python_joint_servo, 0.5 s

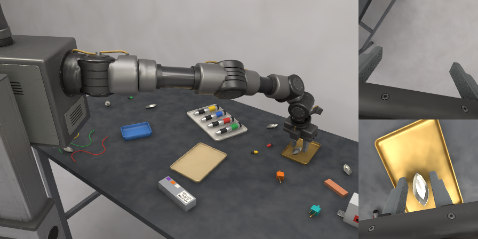R joints 75 71 -124 25 -40 37 -74, 363 -885 25, 21 -15 -97, -59 -80 0, 36. L joints -39 133 30 111 -62 24 142, 469 426 241, 0 0 -100, 0 100 0, 110. Torso joints 787. Base. Camera -710 -643 796, 83 17 -54, 19 -98 -2
right.servo_j([1.301, 1.235, -2.160, 0.443, -0.701, 0.644, -1.295])
right.gripper.move(0.036)
left.servo_j([-0.677, 2.327, 0.529, 1.936, -1.082, 0.421, 2.487])
left.gripper.move(0.110)
torso.move(0.787)
base.move(0.000, 0.000, 0.000)

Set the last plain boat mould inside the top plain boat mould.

right.servo_j([1.620, 1.383, -2.075, 0.788, -0.976, 0.290, -1.381])
right.gripper.move(0.040)
left.servo_j([-0.676, 2.326, 0.529, 1.936, -1.082, 0.421, 2.487])
